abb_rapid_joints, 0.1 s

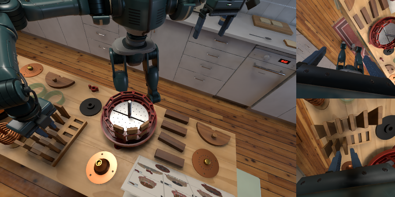R joints 103 65 -116 75 -81 79 -40, 489 -481 153, -1 -1 -100, -75 66 0, 27. L joints 134 40 -103 104 -54 97 -117, 386 158 405, 0 0 -100, 0 -100 0, 110. Torso joints 420. Base. Camera 784 -262 653, -53 28 -80, 33 94 11
T_ROB_R: MoveAbsJ [103.0,64.6,-115.7,75.0,-81.5,78.7,-40.3], vmax, fine, tool0;
T_ROB_R: g_MoveTo 27.0;
T_ROB_L: MoveAbsJ [133.6,39.9,-103.5,104.1,-54.4,97.1,-117.5], vmax, fine, tool0;
T_ROB_L: g_MoveTo 110.0;
Set_torso [420.2];
Set_base [0.0,0.0,0.0];

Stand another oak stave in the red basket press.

T_ROB_R: MoveAbsJ [100.9,64.7,-115.6,74.8,-81.5,76.1,-40.6], vmax, fine, tool0;
